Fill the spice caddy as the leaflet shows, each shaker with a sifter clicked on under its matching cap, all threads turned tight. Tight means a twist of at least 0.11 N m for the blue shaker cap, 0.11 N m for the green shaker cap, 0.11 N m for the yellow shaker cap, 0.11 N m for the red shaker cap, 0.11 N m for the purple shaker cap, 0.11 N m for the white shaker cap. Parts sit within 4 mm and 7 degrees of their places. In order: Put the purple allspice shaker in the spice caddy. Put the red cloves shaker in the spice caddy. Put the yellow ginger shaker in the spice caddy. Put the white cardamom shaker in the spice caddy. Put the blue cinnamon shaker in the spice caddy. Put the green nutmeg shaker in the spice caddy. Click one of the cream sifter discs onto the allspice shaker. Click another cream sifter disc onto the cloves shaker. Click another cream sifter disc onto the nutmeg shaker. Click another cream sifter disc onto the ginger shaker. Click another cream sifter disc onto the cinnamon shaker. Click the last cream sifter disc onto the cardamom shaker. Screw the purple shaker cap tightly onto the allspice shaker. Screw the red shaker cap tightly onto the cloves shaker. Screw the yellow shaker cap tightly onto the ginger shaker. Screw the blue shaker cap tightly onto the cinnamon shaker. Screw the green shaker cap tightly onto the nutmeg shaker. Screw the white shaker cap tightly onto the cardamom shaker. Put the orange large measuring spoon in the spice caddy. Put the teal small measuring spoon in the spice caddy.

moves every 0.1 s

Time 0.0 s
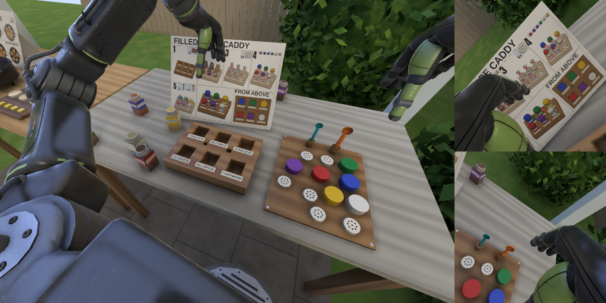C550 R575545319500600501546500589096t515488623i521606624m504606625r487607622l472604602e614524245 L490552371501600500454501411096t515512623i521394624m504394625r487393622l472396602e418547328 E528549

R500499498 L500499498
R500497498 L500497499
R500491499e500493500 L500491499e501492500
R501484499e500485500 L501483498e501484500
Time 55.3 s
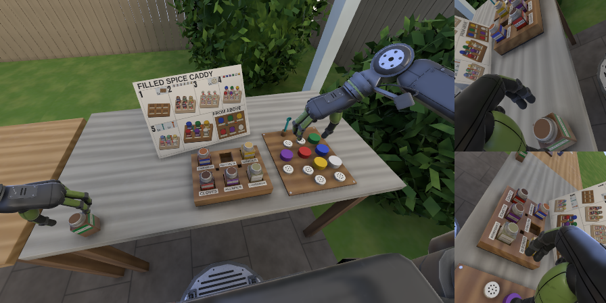C551 R563592341500600500400500498061t515509625i523584626m506585625r490541566l478539560e624555281 L394619290500600500413500450065t515493625i524413626m506413626r490460566l479460559e368553209 E489550

hold
hold
L500507498t500497500i500505500m500505500
L500516498
L500520498t500496500m500505500
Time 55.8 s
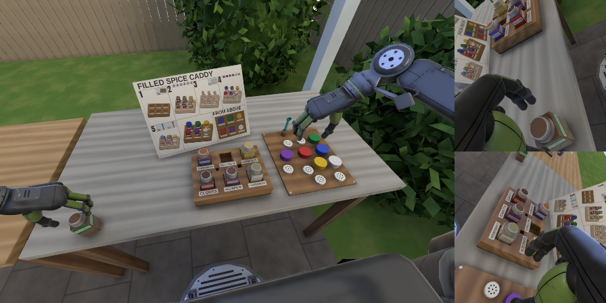C551 R563592341500600500400500498061t515509625i523584626m506585625r490541566l478539560e624555281 L394622290500600500413500450060t515491625i524417626m506417626r490460566l479460559e368554209 E489550

L500519499t500497500i500505500m500505500
L500518499t500497500i500505500m500505500
L500515499t500497500i500505500m500505500
L500508499t500496500i500505500m500506500
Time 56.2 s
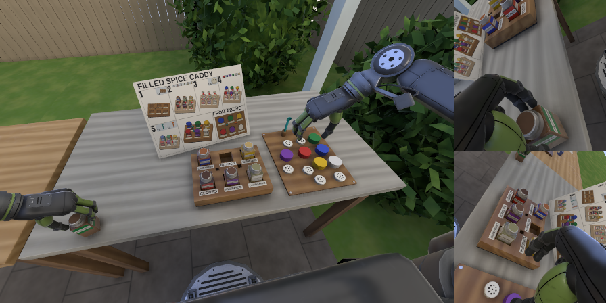C551 R563592341500600500400500498061t515509625i523584626m506585625r490541566l478539560e624555281 L394630290500600500413500450051t515488625i524422626m506423626r490460566l479460559e368556211 E489550

Lt500496500i500505500m500506500
Lt500496500i500506500m500506500
Lt500495500i500506500m500501500
Lt500500499i500506500
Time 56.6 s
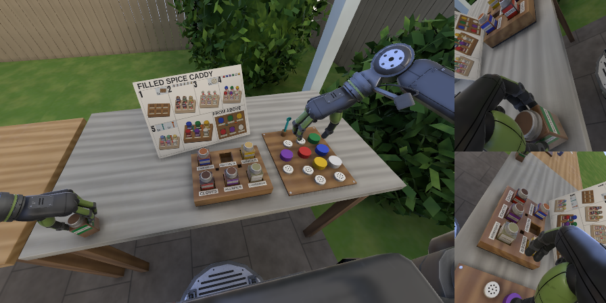C551 R563592341500600500400500498061t515509625i523584626m506585625r490541566l478539560e624555281 L394631290500600500413500450042t515485625i524428626m506428626r490460566l479460559e367556212 E489550

Lt500493499i499503499m500504498
Lt501481497i498508498m500510497r500500497l500500498
L501498499t503469492i498513496m500515495
L504490501t503467491i498515496m500515495r500500497l501500497
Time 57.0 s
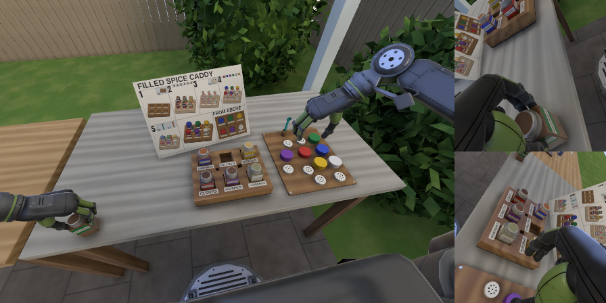C551 R563592341500600500400500498061t515509625i523584626m506585625r490541566l478539560e624555281 L394631290500600500413500450039t515483624i523429625m506429625r490460564l479460558e368556212 E489550

L508480504t503467491i498517496m499516495r500500497
L521476511501501500500r500500497l501499498
L534476519501503500500r500500497l500500498
L542478524500504500500m500516494r500500497l500500498
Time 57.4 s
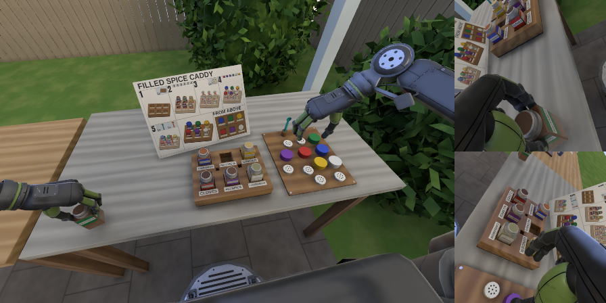C551 R563592341500600500400500498061t515509625i523584626m506585625r490541566l478539560e624555281 L403623295500600500412500452038t515483624i523429626m505430625r490460561l479460555e367557215 E489550

L544479526500504500500
L545481526500504500500r500499497l500499498e501513539
L545482526500504500500e504511544
L545483526500504500500e507509547
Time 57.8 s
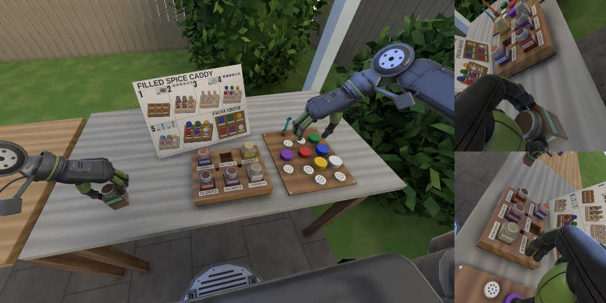C551 R563592341500600500400500498061t515509625i523584626m506585625r490541566l478539560e624555281 L422615306500600500409500458038t515483624i523430626m506430625r490459558l478459553e368563231 E489550

L546484525500504500500i499516495r500499498l500499498e510510547
L546485526501504500500e513509547
L546486526501504499500e518507549
L545486526500504499500r500498499e521503549
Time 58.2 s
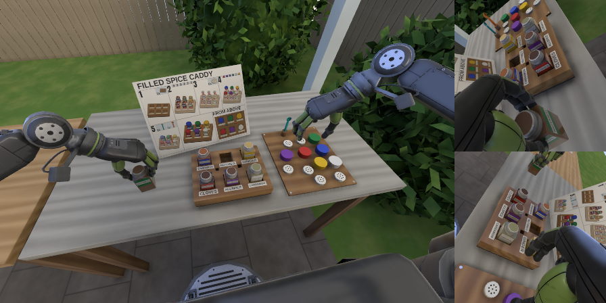C551 R563592341500600500400500498061t515509625i523584626m506585625r490541566l478539560e624555281 L441609318500600500407500463038t515483625i524430625m506430625r490459556l478458551e373567252 E489550

L545487526500504500500
L546488526501504500500
L546489526501504500500
L545490526501504500500
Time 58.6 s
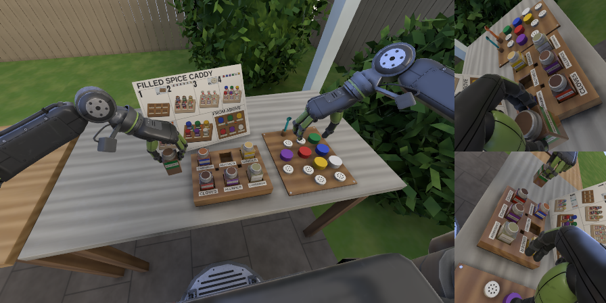C551 R563592340500600500400500498061t515509625i523584626m506585625r490541566l478539560e624555280 L461604330500600500405500469038t515483625i524430625m506430625r490457556l478458551e385567272 E489550

L545491526501504500500
L546493526500504499500
L546496526500504499500e543494533
L545499526501504500500
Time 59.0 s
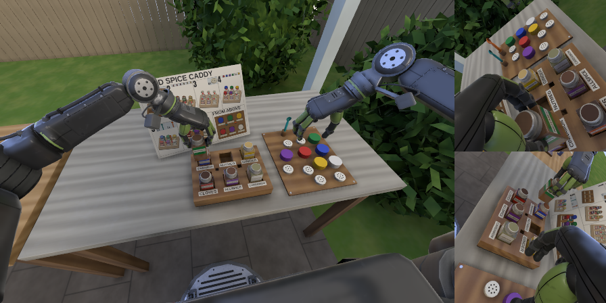C551 R563592340500600500400500498061t515509625i523584626m506585625r490541566l478539560e624554280 L481602342500600499403500475038t515483625i524430625m506430625r490457556l478458551e403565288 E489550

L544503525501504500500
R499499498 L540514522501504500500
L532524518501503499500
L518529510
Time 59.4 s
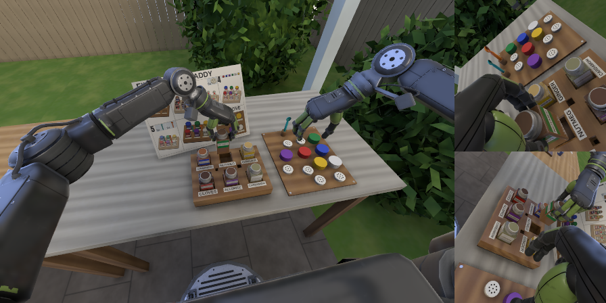C551 R563593340500600500400500498061t515509625i523584626m506585625r490541566l478539560e623554280 L499607352500600499402500481038t515483625i524430625m506430625r490457556l478458551e421567297 E489550

L504527503
L498516499501500500500
hold
hold
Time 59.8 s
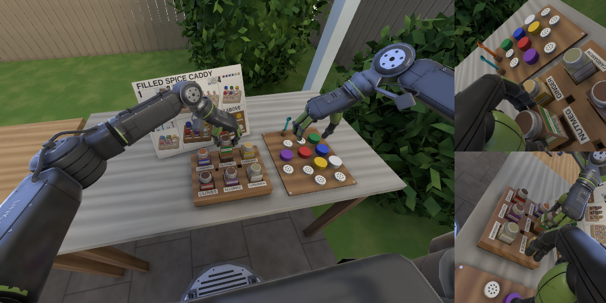C551 R563592340500600500400500498061t515509625i523584626m506585625r490541566l478539560e624554280 L500615353500600500402500481038t515483625i524430625m506430625r490457556l478458551e424571296 E489550

hold
L500502497
L500506496501500500500
L499510496
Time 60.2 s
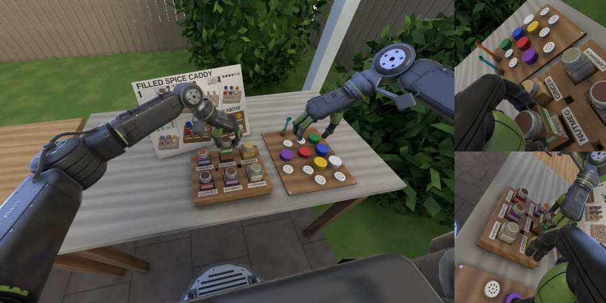C551 R563592340500600500400500498061t515509625i523584626m506585625r490541566l478539560e623555280 L500617352500600501402500481038t515483625i524430625m506430625r490457556l478458551e423572296 E489550

L499512497
L499514498500500501500
L500515499e504505499
L500515499e503504499
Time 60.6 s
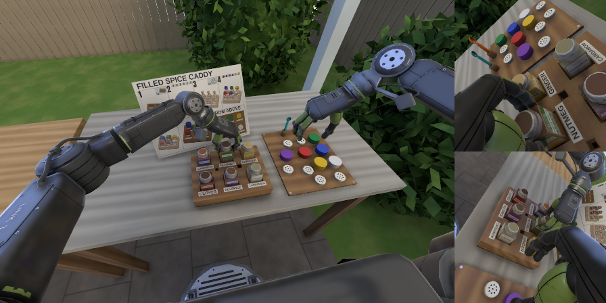C551 R563592340500600500400500498061t515509625i523584626m506585625r490541566l478539560e623555280 L500623352499600501402499481038t515483625i524430625m506430625r490457556l478458551e424575296 E489550

L499513499
L499507498
hold
hold
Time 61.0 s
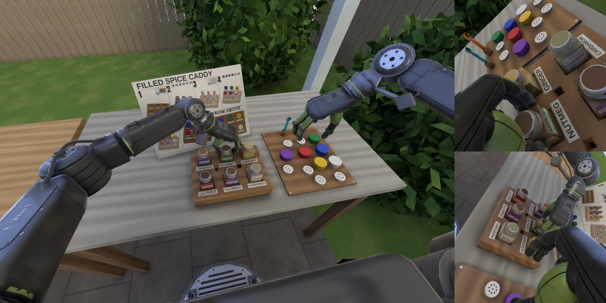C551 R563592340500600500400500498061t515509625i523584626m506585625r490541566l478539560e623555280 L500627352499600501402499481038t515483625i524430625m506430625r490457556l478458551e424577295 E489550

hold
hold
R498510500500501500500 Lt501475494i499512497m499512496
R497522501500502500500t500506500i500498500m500497500r500500499l501500499 L499498499t500491499i500504499m500504499
R496533501500503500500t500500499i500501500m500499500r500499500l501500500 Lt500501500i500499500m500499500
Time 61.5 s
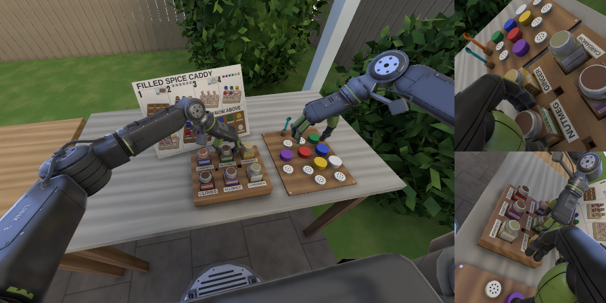C551 R562597341500600499400500500060t515510625i523584626m506584625r490541566l479539560e623556280 L500627352499600501402499481039t515483625i524430625m506430625r490457556l478458551e424577295 E489550

R495540501501505500500t500508499i500496499m500496499r500500499l500500499e501504499 L499497499t500503500i500497500m500497500
R495544502501507500500t500498500i501500500m500501500r500500501l500500501 L499494499t500504500i500495500m500495500
R495544502501507500500 L499489499t500510500i499486500m500486500r500502504l500501504
R495544501500506500500i500502500 L499483499t500508500i499488500m500488500l500501503
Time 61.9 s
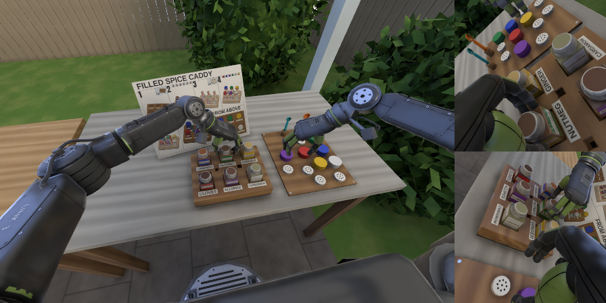C551 R560616342500600500400500508057t515512624i524583625m506583625r490540566l479539560e623558280 L500625352499600501402499481050t515489625i524423626m506423626r490457556l478459551e424576296 E489550

R495540502500506500500 L498478498t500503500i500492500m500492500r500502507l501502506
R496532501501505500500 L490474494l500500503
R497523500501503500500l500500499 L479472490500499500500t500498500l500500503
R498511499 L467474485500498499500r500500502l500500502
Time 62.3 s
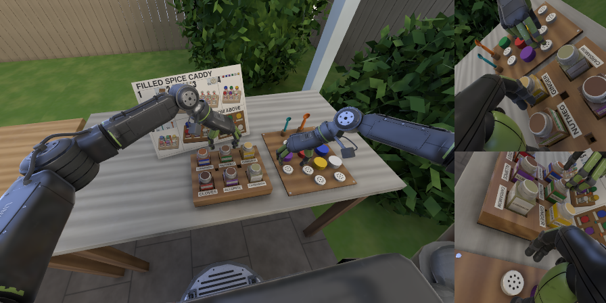C551 R559631343499600500401499515059t515510625i524584625m506584625r490540567l479539560e622562282 L496615350499600501402499480062t515492625i524415626m506415625r490459563l478460557e418571295 E489550

R499503499 L459477481500498499500t500499500r500500502e461491485
L455480480500498500500e460492481
L454482479499497500500r500500502l501500501e461492478
L454485479
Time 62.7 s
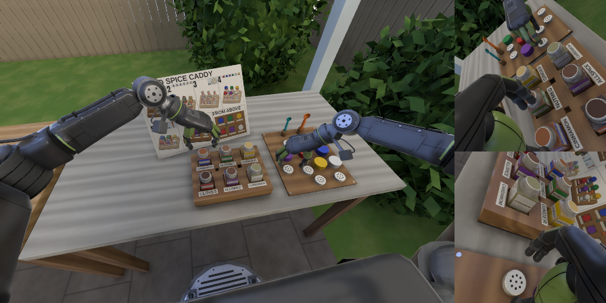C551 R559632343499600500401499515059t515510625i524584625m506584625r490540567l479539559e622563282 L478606342499600501403500477061t515491625i524415626m506415625r490460565l478460558e401568286 E489550

L454486479499498500500
L454487479500498500500l500501501
L453488478500498500500
L453489478499498500500e471492468
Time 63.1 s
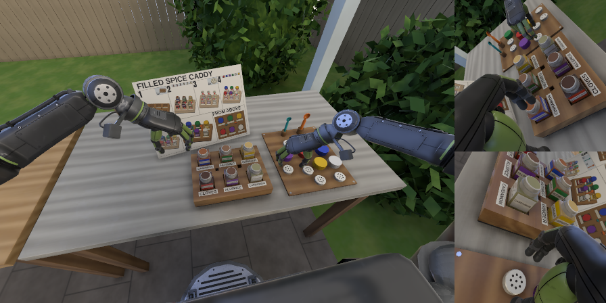C551 R559632343499600500401499515059t515510625i524584625m506584625r490540567l479539559e622563282 L458601334500600501404500474061t515491625i524415626m506415625r490460566l479461559e386566273 E489550

L453489479499497500500
R499498499 L453489479499497500500
L453490478499498500500
L453491478500498500500
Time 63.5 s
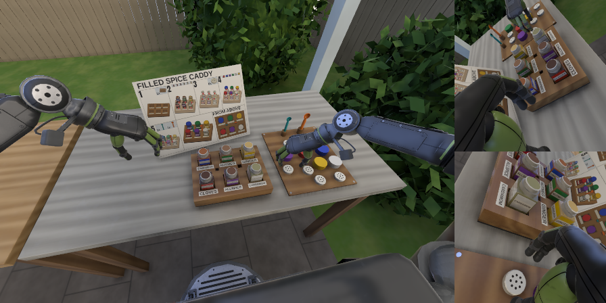C551 R559632343499600500401499515059t515510625i524584625m506584625r490540567l479539559e622563282 L438597325500600500405500470061t515491625i524415626m506415625r490460566l479461560e375563258 E489550

L452491479500498500500
L452491479499498500500
L453492479499498500500
L454493479499497500500
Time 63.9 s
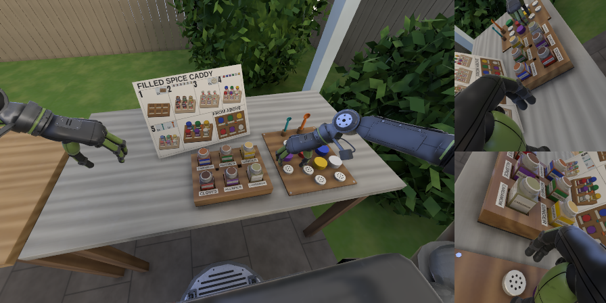C551 R559632343499600500401499515059t515510625i524584625m506584625r490540567l479539559e623563282 L418593316500600500406500467061t515491625i524415626m506415625r490460566l479461560e369561242 E489550

L456494480
L464497483500499500500
L474498487500499500500
L487499493
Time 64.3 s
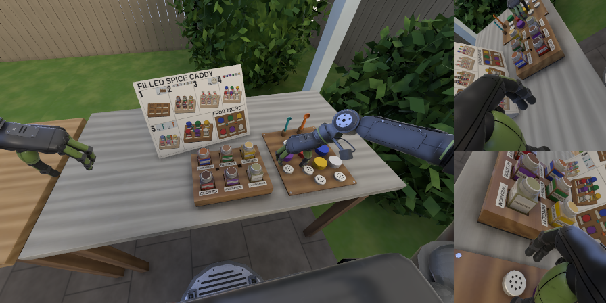C551 R559632344500600500401500515059t515510625i524584625m506584625r490540567l479539559e623563283 L402592309501600500407501464061t515491625i524415626m506415625r490460566l479461560e367559232 E489550

hold
hold
hold
L500499499
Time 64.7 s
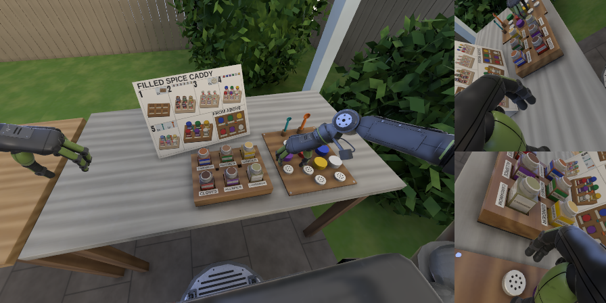C551 R559632344500600500401500515059t515510625i524584625m506584625r490540567l479539559e622563283 L401592309500600500407500464061t515491625i524415626m506415625r490460566l479461560e367559231 E489550

hold
R501503499
R502510500
R502516500500500501500
R501517500
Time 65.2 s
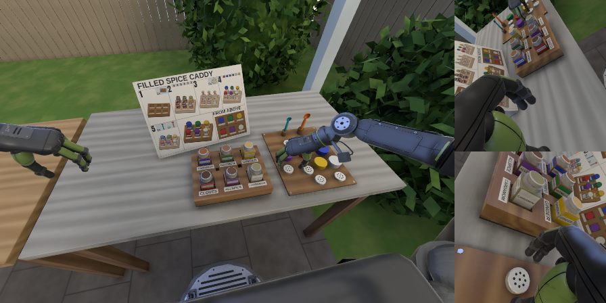C551 R560636344499600500401499515059t515510625i524584625m506584625r490540567l479539559e622564283 L401592309500600500407500464061t515491625i524415626m506415625r490460566l479461560e367559231 E489550

R500516499
R500514499e497501505
R501510499e498500504 Le501496500
hold
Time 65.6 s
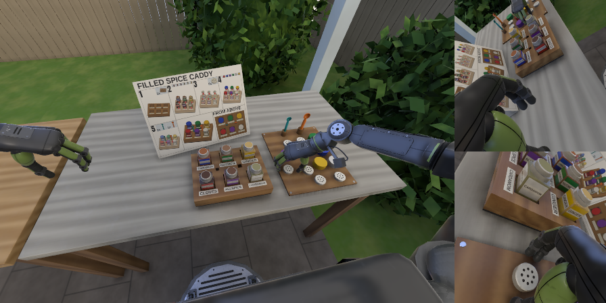C551 R560641344499600500401499515060t516510624i524584625m506584625r490540567l479539559e621565285 L401592309500600500407500464061t515491625i524415626m506415625r490460566l479461560e367559231 E489550

Rt499500500
R501504499
hold
R501502499t499505500i500495500m500495500
R500499499
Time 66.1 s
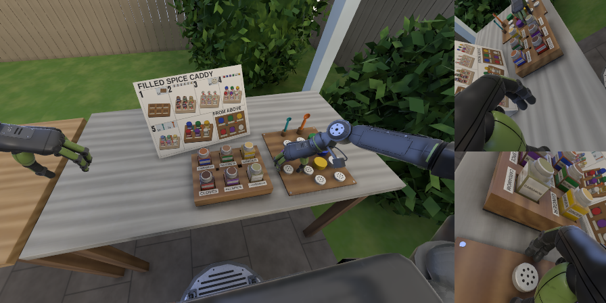C551 R560641344499600500401499515059t516509624i524583625m506584625r490540567l479539559e621565285 L401592309500600500407500464061t515491625i524415626m506415625r490460566l479461560e367558231 E489550

R500498499i500495500
Rt499505500i500495500m500495500
Rt500504500i500495500m500495500
Rt500504500i500495500m500495500
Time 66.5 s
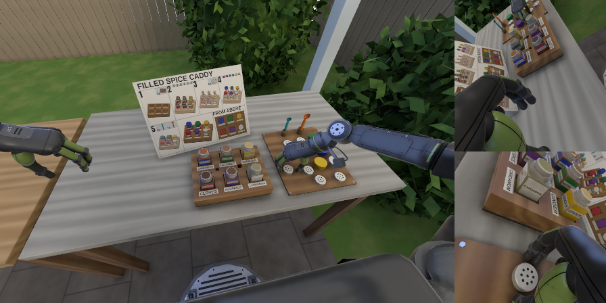C551 R560641344499600500401499515047t515515624i524576625m506577625r490540567l479539559e621565284 L401592309500600500407500464061t515491625i524415626m506415625r490460566l479461560e367558231 E489550

Rt500504500i500495500m500495500
R500500499t500504500i500496500m500495500
Rt500504500i500496500m500495500
Rt500505500i500496500m500495500
